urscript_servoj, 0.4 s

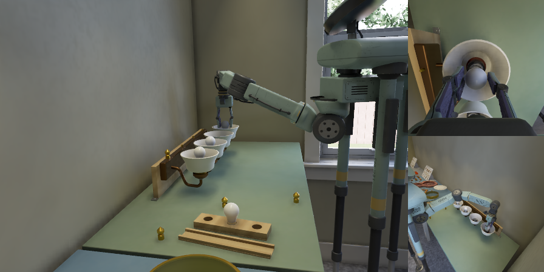R joints 20 115 97 68 65 93 -166, 569 -505 165, 0 0 -100, -98 20 0, 49. Torso joints 610. Base. Camera 678 1121 454, 0 -98 -21, -100 1 -5
servoj([0.3566, 2.0011, 1.6879, 1.1847, 1.1284, 1.6281, -2.8940])
rq_move(151)
set_torso([0.610])
set_base([0.000, 0.000, 0.0000])

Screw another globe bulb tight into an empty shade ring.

servoj([0.3560, 1.9983, 1.6847, 1.1856, 1.1322, 1.6294, -2.8621])
rq_move(173)
